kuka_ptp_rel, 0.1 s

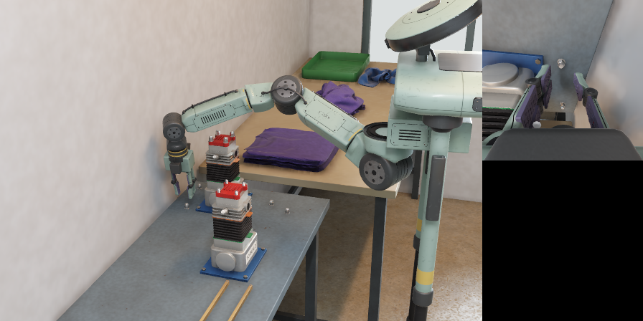R joints 31 117 -129 65 121 -75 -69, 864 -119 69, 0 -21 -98, 100 0 0, 36. Torso joints 603. Base. Camera 188 1638 992, 24 -88 -40, -97 -25 -3

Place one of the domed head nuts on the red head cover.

PTP_REL {A1 0.18, A2 -0.61, A3 0.61, A4 0.09, A5 -0.85, A6 -0.08, A7 0.42}
SET_torso({t1 -1.2})
